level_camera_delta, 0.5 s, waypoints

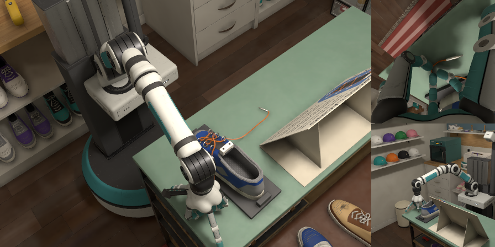R -33 1101 469, 3 100 -3, 81 -1 59, 15, tips 0 -15 132, 111 -36 130, 9 13 133, -9 13 133, -111 -36 130. Base. Camera 1114, -7 81 58, 100 8 0

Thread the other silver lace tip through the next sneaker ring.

R500487508496503498503t500498500i501499498m501501500r499501500l498499498 B500500500
